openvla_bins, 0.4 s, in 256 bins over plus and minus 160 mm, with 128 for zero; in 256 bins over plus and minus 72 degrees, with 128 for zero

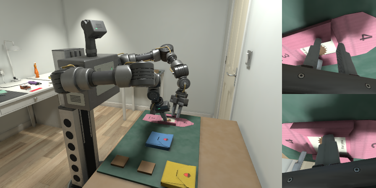R 151 156 1063, 38 79 47, -90 20 40, 0. L 221 135 1092, -22 97 11, 60 22 -77, 30. Base. Camera 521, -1 -95 -32

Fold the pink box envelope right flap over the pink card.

128 128 128 128 128 128 0 132 130 115 123 182 149 123 128 128 128
